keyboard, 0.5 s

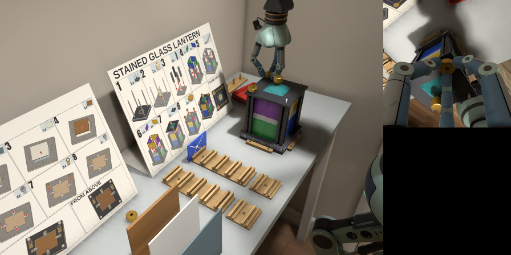R 217 435 881, 0 100 0, 99 0 -12, 21, tips 0 -18 146, 16 9 146, -16 9 146. Base. Camera 1396, -2 58 81, 100 3 0

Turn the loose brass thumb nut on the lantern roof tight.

> q4 z8 thumb 0 -18 6 index 20 11 9 middle -20 13 10
